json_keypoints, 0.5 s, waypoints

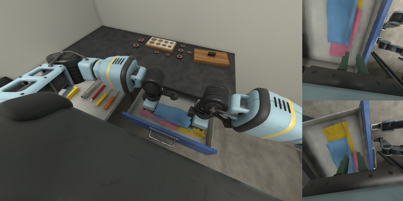R 422 -86 794, -1 0 -100, -100 0 1, 25. L 421 112 794, 0 -1 -100, -100 1 0, 23. Base. Head 23 57. Camera 192 27 1256, 50 21 -84, 39 -92 0
{"right": {"points": [422.7, -85.9, 914.5, 444.0, -86.0, 794.3, 399.1, -86.1, 794.7]}, "left": {"points": [421.2, 113.2, 913.8, 399.5, 111.8, 793.9, 442.3, 111.5, 793.8]}, "base": [0.0, 0.0, 0.000], "head": [0.400, 0.999]}

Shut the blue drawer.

{"right": {"points": [417.1, -80.2, 929.3, 438.0, -80.4, 809.0, 393.1, -80.5, 809.6]}, "left": {"points": [415.8, 118.5, 929.0, 393.7, 117.3, 809.1, 436.5, 116.9, 808.9]}}
